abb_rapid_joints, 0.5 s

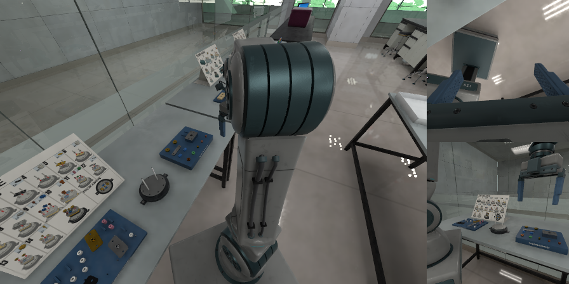R joints -17 5 -38 108 0 70 -42, 428 -140 289, -6 -4 -100, 34 -94 1, 110. Torso joints 534. Base. Camera -1 120 698, 65 -26 -71, -37 -93 0
MoveAbsJ [-16.6,5.4,-38.0,108.2,0.1,70.1,-41.5], vmax, fine, tool0;
g_MoveTo 110.0;
Set_torso [534.0];
Set_base [0.0,0.0,0.0];

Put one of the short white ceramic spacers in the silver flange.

MoveAbsJ [-16.5,5.2,-38.0,108.3,0.0,70.1,-41.6], vmax, fine, tool0;
Set_base [33.8,3.4,11.5];
